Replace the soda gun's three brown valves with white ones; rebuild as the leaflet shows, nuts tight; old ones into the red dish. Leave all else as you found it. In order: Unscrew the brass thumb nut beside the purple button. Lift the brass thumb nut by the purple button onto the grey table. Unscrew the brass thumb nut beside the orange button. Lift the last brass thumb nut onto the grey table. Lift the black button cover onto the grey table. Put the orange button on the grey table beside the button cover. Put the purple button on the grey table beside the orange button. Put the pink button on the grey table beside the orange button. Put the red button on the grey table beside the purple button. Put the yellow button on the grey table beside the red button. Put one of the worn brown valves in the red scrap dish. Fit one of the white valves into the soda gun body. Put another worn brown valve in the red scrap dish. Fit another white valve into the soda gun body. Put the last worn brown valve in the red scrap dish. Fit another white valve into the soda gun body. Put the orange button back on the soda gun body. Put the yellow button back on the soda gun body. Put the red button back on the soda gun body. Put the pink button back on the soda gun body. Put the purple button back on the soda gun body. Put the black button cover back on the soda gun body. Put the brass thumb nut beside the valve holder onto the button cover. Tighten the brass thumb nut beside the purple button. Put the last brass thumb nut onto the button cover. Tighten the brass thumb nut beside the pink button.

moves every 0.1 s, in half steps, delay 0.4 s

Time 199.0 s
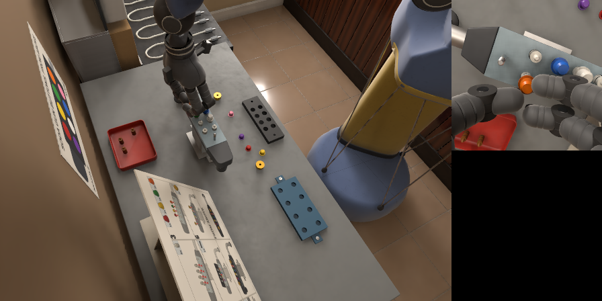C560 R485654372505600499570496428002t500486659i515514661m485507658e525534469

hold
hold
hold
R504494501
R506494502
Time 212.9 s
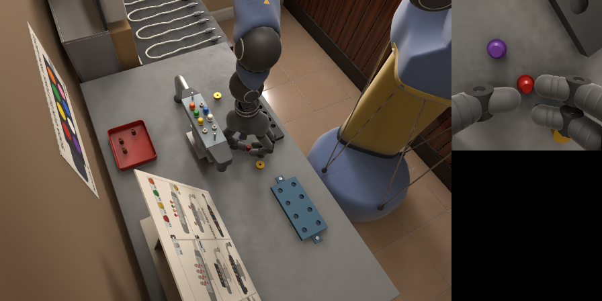C560 R527689361514599496596486477011t500483659i515516660m485516660e516549460

Rt500505500i500495500
Rt500505500i500495500m500495500
Rt500499500i500500499m500494500
Rt500500499i500498499m500499500
Rt500502498i500497498m500499499
Rt500505497i500496498m500499498
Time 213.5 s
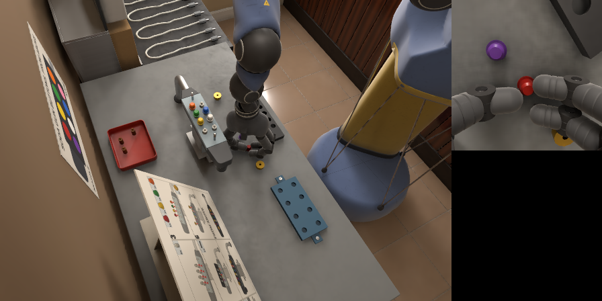C560 R527690361513599496596486476006t500485659i515514660m485513661e516549460

Ri500495498m500498498
R503494500t500505497
R503484500t500505497
R502470501
R500448500m500499500
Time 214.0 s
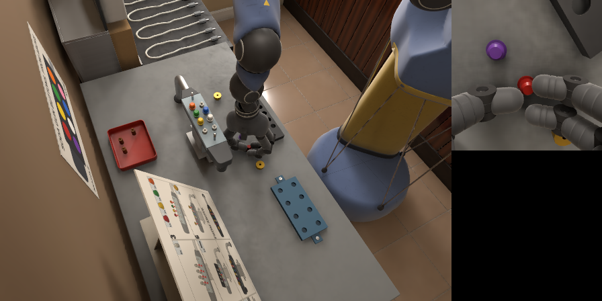C560 R527690361513599496596486476004t500485659i515514660m485509659e516549460

R497424500500502500500
R488404498501504498500
R478394495501506498500
R462394492502508501500
R449400490502510501500i500493497
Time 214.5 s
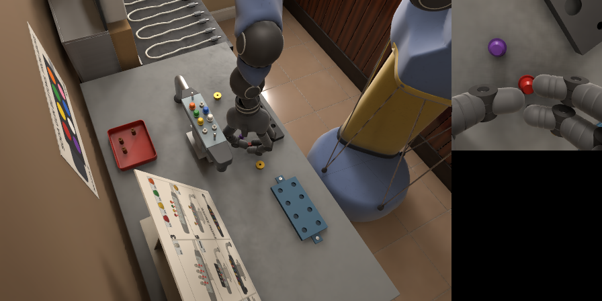C560 R527684361513599496596486476002t500486659i515514661m485508658e517546462

R435410485501512498500
R424424482501512498500
R414442479502514501500
R411464479502514501500
R427496485502512501500
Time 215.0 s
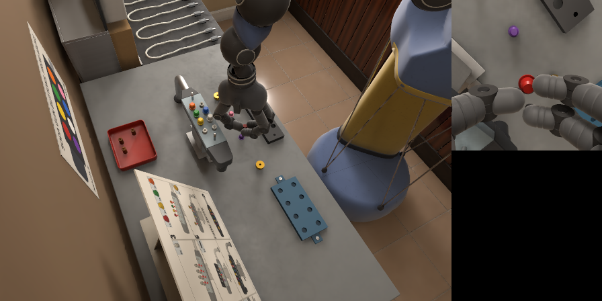C560 R519659359513599495595486471002t500486658i515514661m485507658e524534466

R448520491500510500500
R475528495
R494524501
R504510501
hold
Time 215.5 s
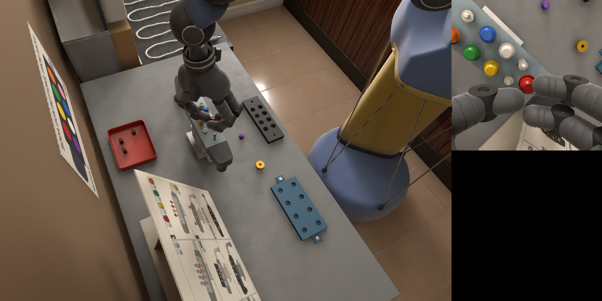C560 R498647354514599495590485460002t500486659i515514661m485507658e526529459

hold
hold
R502498501500500503500
R502500501501502506500
R503500500499502507500
